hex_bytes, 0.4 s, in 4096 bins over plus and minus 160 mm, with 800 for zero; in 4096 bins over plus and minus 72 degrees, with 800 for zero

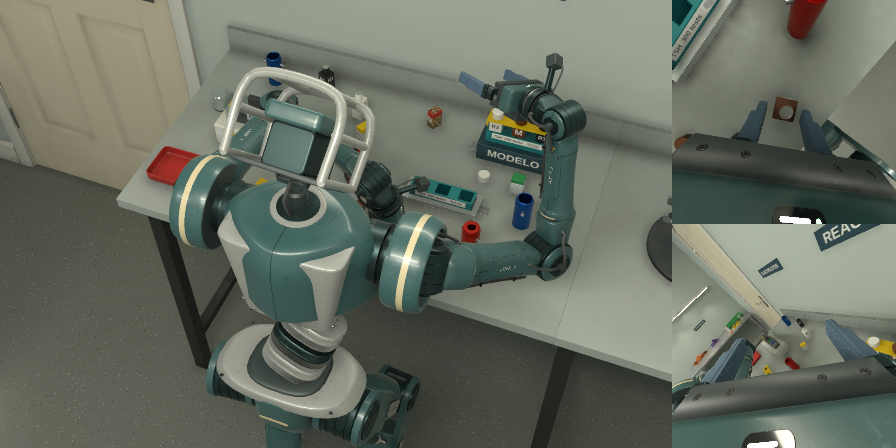R 241 1186 1343, -55 20 81, 80 39 46, 110. L 79 1509 1202, 34 94 3, 6 0 -100, 46. Base. Camera 2424, -4 77 64, 100 5 0

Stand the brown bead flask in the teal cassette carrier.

8008008008008008000008058028B9800800800944800800800
